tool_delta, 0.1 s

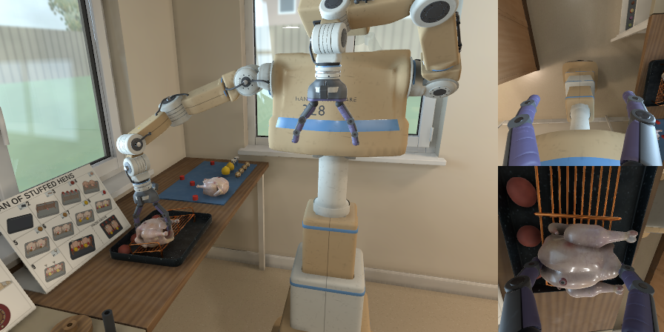R -355 572 1057, 13 99 -2, 96 -14 -23, 108, tips 0 -68 147, 0 56 148. L 185 205 814, 0 100 0, -96 0 27, 126, tips 0 75 146, 0 -74 147. Base. Camera 659, -1 32 95, 100 3 0

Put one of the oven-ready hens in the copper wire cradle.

R498501499500500500485t500521504i500466499 L500500500 B500500500
